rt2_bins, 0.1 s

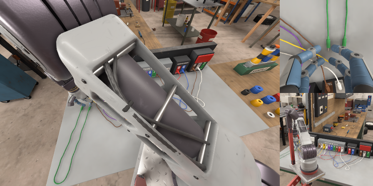R 434 620 58, 1 0 -100, -25 97 -1, 23, tips 18 -20 147, 18 20 147, -18 13 146, -18 -13 147. Base. Head 16 55. Camera 243 210 594, 55 16 -82, 28 -96 0

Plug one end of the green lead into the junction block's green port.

0 120 127 125 127 130 129 209 128 128 128 128 128 128 128 128 128 128 128 128 128 128 128 128 128
